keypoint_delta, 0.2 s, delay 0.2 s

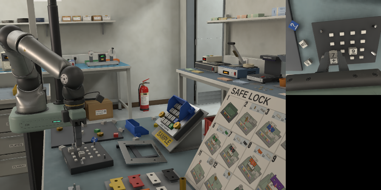R -236 370 978, 0 100 0, 40 0 -92, 20. Base. Camera 428, -1 21 98, 100 3 0

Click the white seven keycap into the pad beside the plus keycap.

R500514501504500490495500510 B500500500
